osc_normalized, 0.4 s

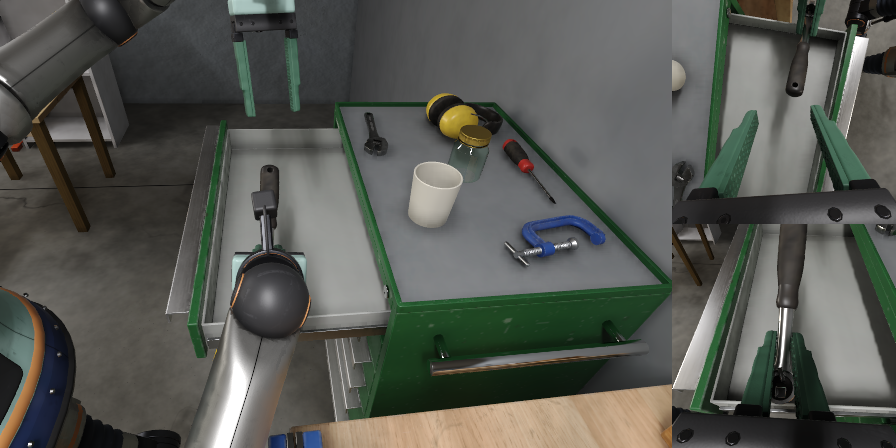R 409 190 1014, -3 83 -56, 100 -1 -7, 15. L 423 336 1169, 7 -27 -96, -97 -25 -1, 55. Camera 423 -230 1430, 14 74 -65, 99 -13 6

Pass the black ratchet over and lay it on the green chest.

[0.161, -0.054, 0.129, 0.349, -0.019, 0.251, 1.00, -0.002, -0.372, 0.181, 0.000, 0.000, 0.000, -0.38]
